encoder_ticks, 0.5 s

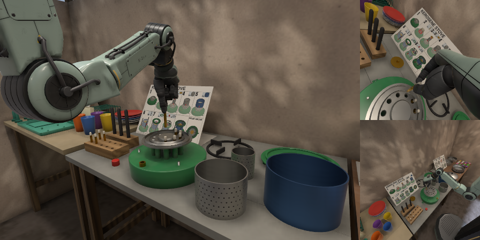R joints -15 1 115 14 -81 -20, 523 192 216, 0 1 -100, 79 62 1, 0, tips 20 44 148, 22 67 150, 8 54 75, -14 52 67. Torso joints 778. Base. Camera 51 -386 357, 67 70 -25, 72 -69 -3
1872,2064,3355,2207,1123,1818,0,20,44,148,22,67,150,8,54,75,-14,52,67,778,0,0,2048

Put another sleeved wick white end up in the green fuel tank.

1886,2062,3337,2209,1136,1798,0,21,53,146,23,57,146,8,54,76,-13,52,67,778,0,0,2048
